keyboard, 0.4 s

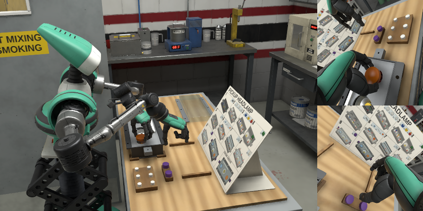R 51 628 1084, 1 100 1, 99 -1 17, 46, tips 15 5 125, 15 89 126, 6 44 75, -10 40 66, -21 39 60. L -99 678 1221, 0 100 1, -82 -1 57, 43, tips 15 -17 124, 24 -75 125, 6 -75 125, -10 -43 56, -22 -42 51. Base. Camera 773, -1 40 92, 100 3 0

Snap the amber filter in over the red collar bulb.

L> a1 f3 s2 l1 x15
